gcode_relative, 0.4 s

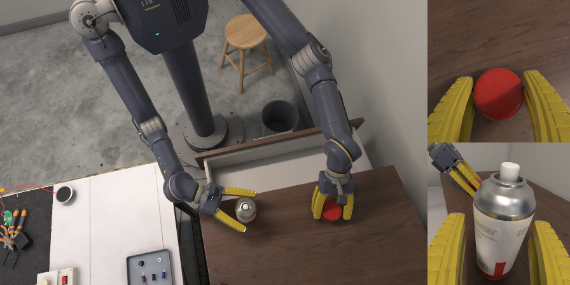R 757 -62 225, 69 69 -23, 71 -70 0, 90. L 876 172 177, 56 -31 -77, -48 -88 0, 69. Camera 863 -124 1118, -39 7 -92, 44 89 -12

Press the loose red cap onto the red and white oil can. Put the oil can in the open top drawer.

T1 G91 G1 X0.0 Y0.0 Z0.0 A0.0 B0.0 C0.0 S30.8
T2 G91 G1 X0.0 Y-0.2 Z-0.6 A0.0 B0.0 C0.0 S51.9
